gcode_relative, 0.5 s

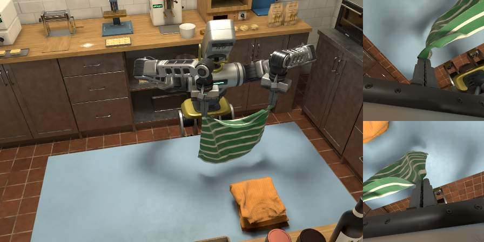R 406 -135 1151, 0 1 -100, -17 -99 -1, 3. L 405 166 1154, 0 0 -100, -71 -71 0, 2. Base. Camera 1424 -397 1932, -78 12 -62, 18 98 -2

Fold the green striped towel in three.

T1 G91 G1 X0.0 Y0.0 Z0.0 A0.0 B0.0 C0.0 S4.2
T2 G91 G1 X0.0 Y0.0 Z0.0 A0.0 B0.0 C0.4 S0.7
